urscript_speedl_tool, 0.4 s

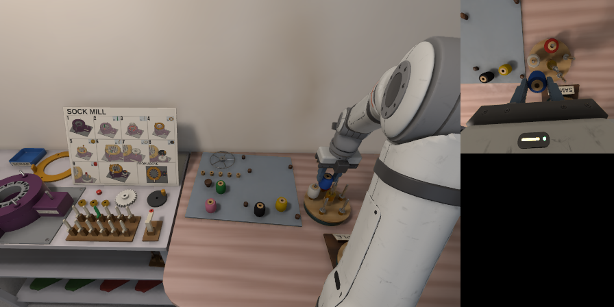R 314 536 502, 0 99 10, 100 0 -2, 39. Base. Camera 721, 0 65 76, 100 0 0

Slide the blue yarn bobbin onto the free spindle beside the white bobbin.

speedl(in_tool([-0.031, 0.022, 0.011, 0.00, 0.00, 0.00]), a=5)
rq_move(171)
set_base([0.000, 0.000, 0.000])
